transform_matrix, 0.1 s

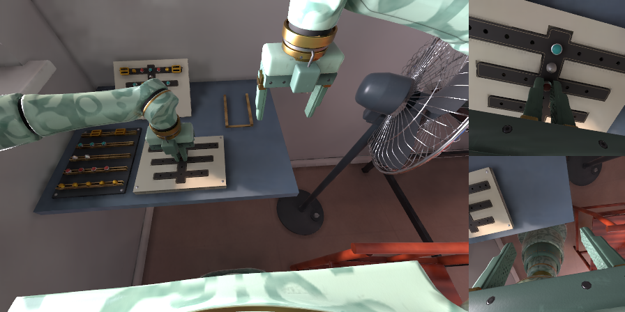R 421 -127 242, 0 0 -100, 0 -100 0, 90. L 472 130 32, 0 -2 -100, 0 -100 2, 11. Base. Camera 148 -5 504, 55 -4 -83, -8 -100 0
right matrix: 1.000 -0.001 -0.003 0.421 -0.001 -1.000 -0.002 -0.127 -0.003 0.002 -1.000 0.242; gripper: 0.090
left matrix: 1.000 0.003 0.003 0.472 0.003 -1.000 -0.015 0.130 0.003 0.015 -1.000 0.032; gripper: 0.011
base: 0.000 0.000 0.000

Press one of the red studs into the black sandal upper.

left matrix: 1.000 0.002 0.003 0.473 0.002 -1.000 -0.016 0.130 0.003 0.016 -1.000 0.021; gripper: 0.000
